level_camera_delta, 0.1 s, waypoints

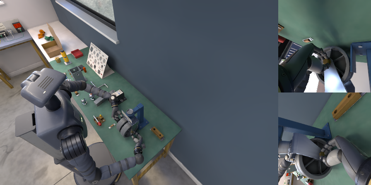R -71 1099 497, -64 0 77, 66 51 55, 11, tips 16 32 124, 22 60 125, 6 56 125, -10 43 56, -22 42 51. L -173 1098 619, 64 0 -77, 44 -81 37, 13, tips 16 -32 124, 23 -60 125, 6 -61 125, -10 -40 63, -21 -39 57. Base. Camera 1178, -1 76 65, 100 2 0

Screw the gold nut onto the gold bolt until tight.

R498500503500500500489t504530487i498479491m499492496r500500500l501499501 L498501500558500432487t502469487i499511496m499514494r500500496l500499497 B500500500
